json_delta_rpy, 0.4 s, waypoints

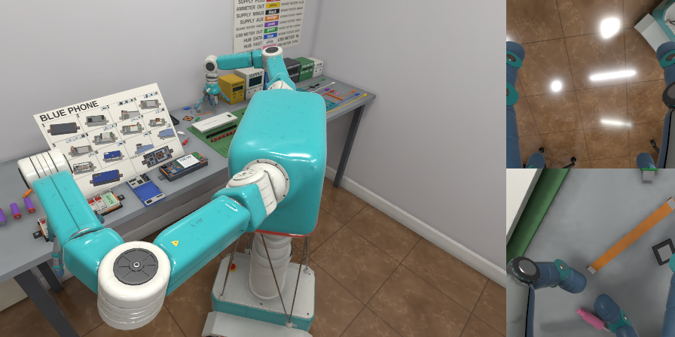R 416 -571 37, 1 0 -100, 67 -74 0, 14, tips 0 -14 111, 92 0 112, 0 14 111, -96 0 108. L 422 412 156, 0 0 -100, 0 -100 0, 126, tips 0 73 123, 73 0 123, 0 -73 123, -73 0 123. Base. Camera -11 762 729, 11 -78 -62, -98 -19 6

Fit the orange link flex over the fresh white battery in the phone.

{"right": {"position": {"x": 1.7, "y": -2.3, "z": -35.5}, "rotation": {"roll": 0.0, "pitch": 0.1, "yaw": -0.3}, "thumb": {"thumb_x": 0.0, "thumb_y": 0.4, "thumb_z": -0.3}, "index": {"index_x": 3.9, "index_y": 0.0, "index_z": -3.9}, "middle": {"middle_x": 0.0, "middle_y": 0.3, "middle_z": 0.2}, "ring": {"ring_x": -0.1, "ring_y": 0.0, "ring_z": 0.2}}, "left": {"position": {"x": 0.2, "y": 0.1, "z": -0.1}}, "base": {"forward": -0.4, "left": 0.0, "turn_left": 0.0}}
